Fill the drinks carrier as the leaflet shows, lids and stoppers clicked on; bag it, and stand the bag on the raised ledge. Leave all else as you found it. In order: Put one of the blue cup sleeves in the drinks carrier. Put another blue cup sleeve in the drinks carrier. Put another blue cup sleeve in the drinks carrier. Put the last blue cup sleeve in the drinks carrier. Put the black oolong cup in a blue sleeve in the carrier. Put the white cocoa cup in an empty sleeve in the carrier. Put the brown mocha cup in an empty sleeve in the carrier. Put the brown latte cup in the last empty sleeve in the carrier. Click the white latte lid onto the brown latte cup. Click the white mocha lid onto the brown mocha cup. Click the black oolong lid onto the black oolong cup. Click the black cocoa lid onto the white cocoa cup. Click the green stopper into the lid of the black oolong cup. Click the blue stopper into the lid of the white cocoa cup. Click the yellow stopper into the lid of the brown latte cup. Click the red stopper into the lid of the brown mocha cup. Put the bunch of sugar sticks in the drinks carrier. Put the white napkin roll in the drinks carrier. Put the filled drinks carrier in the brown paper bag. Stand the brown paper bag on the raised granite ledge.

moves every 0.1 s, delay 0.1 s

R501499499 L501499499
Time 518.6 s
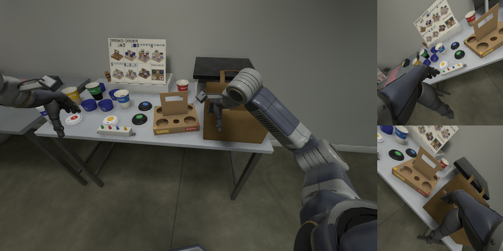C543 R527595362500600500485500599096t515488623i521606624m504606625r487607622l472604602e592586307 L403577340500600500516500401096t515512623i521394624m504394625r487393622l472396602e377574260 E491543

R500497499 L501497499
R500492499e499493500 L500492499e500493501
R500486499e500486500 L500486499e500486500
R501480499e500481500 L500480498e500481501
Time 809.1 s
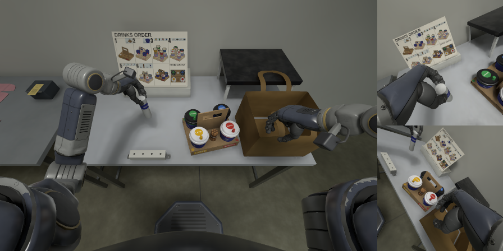C556 R570598310500600500453500588024t515527624i524566626m506566625r490540566l478539560e622547220 L455607358531595500501500400023t515474624i524438625m506435625r490457556l478458551e409610282 E500556

L551499509501506500500
L551499509501506499500
L551499510500505500500
L551499510500505500500e521486526
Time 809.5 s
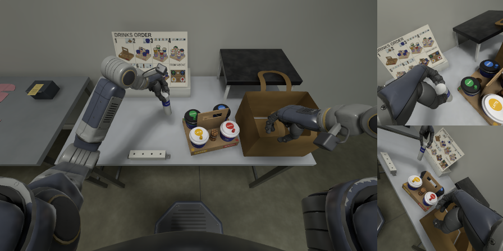C556 R570598310500600500453500588024t515527624i524566626m506566625r490540566l478539560e622547220 L479607363531595497492500400023t515474624i524438625m506435625r490457556l478458551e417607293 E500556

L551499509501506499500e522485524
L550499509501506499500
L550499509501506500500
L550502509501506500500
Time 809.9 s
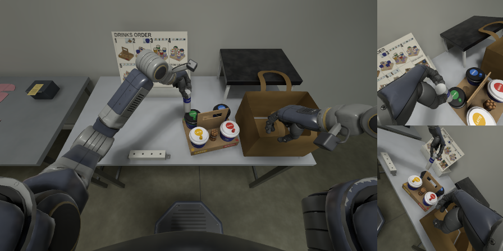C556 R570598310500600500453500588024t515527624i524566626m506566625r490540566l478539560e622547220 L502607367530595495483500401023t515474624i524438625m506435625r490457556l478458551e428600304 E500556

L549507509500506499500
L539517508500505499500
L524528505501503500500e514503500
L510534502e504509494
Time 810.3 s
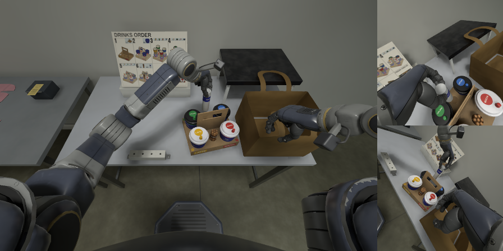C556 R570598310500600500453500588024t515527624i524566626m506566625r490540566l478539560e622547220 L523611371530595491474499403023t515474624i524438625m506435625r490457556l478458551e441596310 E500556

L501535500501500499500
L498535499
L498534499
L499526499
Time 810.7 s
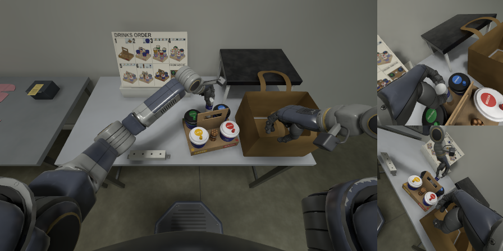C556 R570598310500600500453500588024t515527624i524566626m506566625r490540566l478539560e622547220 L526627372530595492473500404023t515474624i524438625m506435625r490457556l478458551e442601306 E500556

L499512499
hold
hold
hold
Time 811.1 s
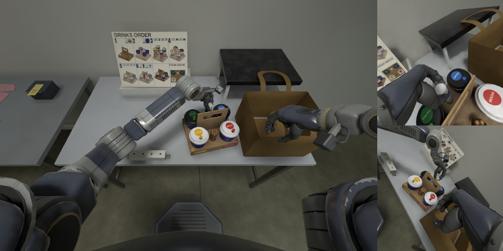C556 R570598310500600500453500588024t515527624i524566626m506566625r490540566l478539560e622547220 L526634372530595492473500404023t515474624i524438625m506435625r490457556l478458551e442604304 E500556

hold
L498499499
hold
L498499498
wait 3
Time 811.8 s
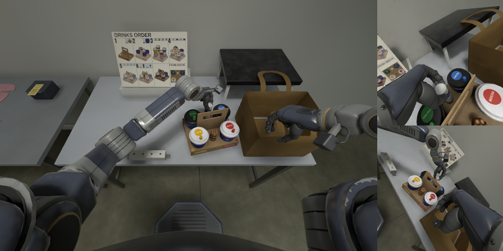C556 R570598310500600500453500588024t515527624i524566626m506566625r490540566l478539560e622547220 L526634372530595492473500404023t515474624i524438625m506435625r490457556l478458551e442604304 E500556

L498502498
L498504497
L499505498
L499505499
L499506499
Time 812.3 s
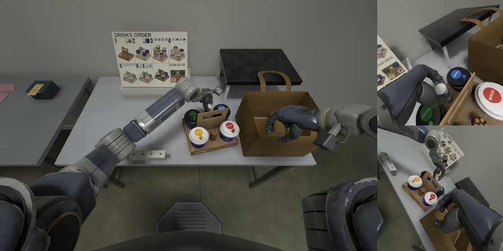C556 R570598310500600500453500588024t515527624i524566626m506566625r490540566l478539560e622547220 L526636371530595492473500404023t515474624i524438625m506435625r490457556l478458551e442605303 E500556

L499507499
hold
Lt501481495
hold
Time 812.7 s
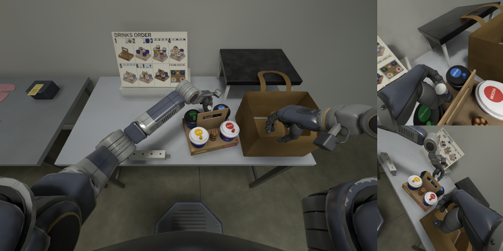C556 R570598310500600500453500588024t515527624i524566626m506566625r490540566l478539560e622547220 L526638371530595492473500404023t515474624i524438625m506435625r490457556l478458551e442606302 E500556

hold
L499509500499500501500
L500518502497500501500
L501521502497501501500
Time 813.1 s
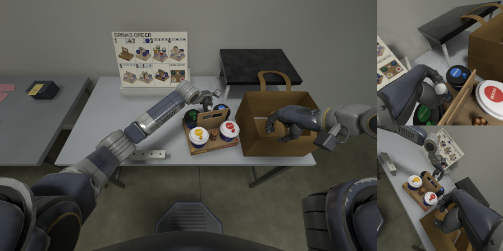C556 R570598310500600500453500588024t515527624i524566626m506566625r490540566l478539560e622547220 L526640372529595491473500404023t514474624i524438625m506435625r490457556l478458551e442606302 E500556

L501519502498501501500e505497503
L499512500499500501500
hold
L499499499
